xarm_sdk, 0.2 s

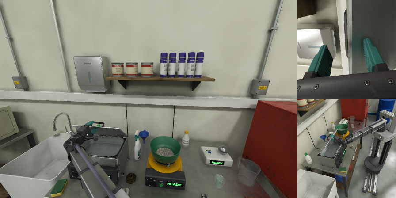R 843 -107 403, 49 -85 16, -2 -20 -98, 60. Base. Camera 22 106 831, 69 -66 -28, -69 -72 0
arm.set_servo_cartesian([843.1, -106.5, 402.7, -80.7, -6.8, -151.0])
arm.set_gripper_position(542)
base.move(0.0, 0.0, 0.0)

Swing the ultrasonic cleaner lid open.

arm.set_servo_cartesian([867.8, -140.3, 429.5, -72.4, -8.8, -153.4])
arm.set_gripper_position(541)
